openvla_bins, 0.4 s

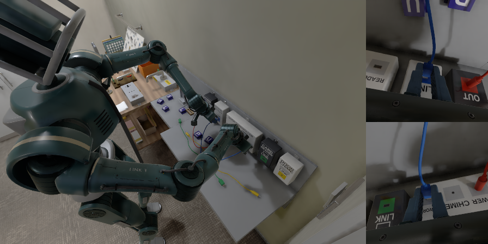R 286 119 864, 52 39 76, -52 -57 64, 16. L 167 -11 1011, 51 40 76, -51 -57 64, 16. Base. Camera 821, -11 -70 -71

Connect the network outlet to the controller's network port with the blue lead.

138 123 131 130 130 125 1 139 120 134 133 128 125 1 128 128 128
